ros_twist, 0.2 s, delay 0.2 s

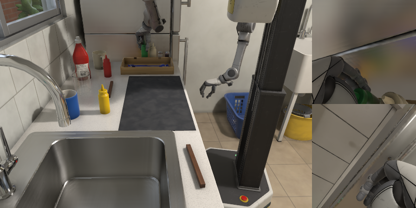R 179 -301 662, 26 0 -97, 97 1 26, 15, tips 16 35 135, 25 66 135, 7 66 135, -11 66 131. L 583 -195 1004, -2 1 -100, -73 69 2, 33, tips 14 -25 134, 26 -73 135, 7 -75 135, -11 -47 60. Base. Camera 252 1232 1400, 16 -87 -47, -98 -18 0

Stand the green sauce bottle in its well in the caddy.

right_twist: {linear: {x: 0.000, y: 0.000, z: 0.000}, angular: {x: 0.00, y: 0.00, z: 0.00}}
right_gripper: {position: 0.015}
right_thumb: {thumb_x: 0.000, thumb_y: 0.000, thumb_z: 0.000}
right_index: {index_x: 0.000, index_y: 0.000, index_z: 0.000}
right_middle: {middle_x: 0.000, middle_y: 0.000, middle_z: 0.000}
right_ring: {ring_x: 0.000, ring_y: 0.000, ring_z: 0.000}
left_twist: {linear: {x: -0.001, y: 0.001, z: -0.002}, angular: {x: 0.00, y: 0.00, z: 0.00}}
left_gripper: {position: 0.019}
left_thumb: {thumb_x: 0.000, thumb_y: 0.000, thumb_z: 0.000}
left_index: {index_x: 0.000, index_y: 0.000, index_z: 0.000}
left_middle: {middle_x: 0.000, middle_y: 0.000, middle_z: 0.000}
left_ring: {ring_x: 0.000, ring_y: 0.000, ring_z: 0.000}
cmd_vel: {linear: {x: 0.000, y: 0.000}, angular: {z: 0.00}}
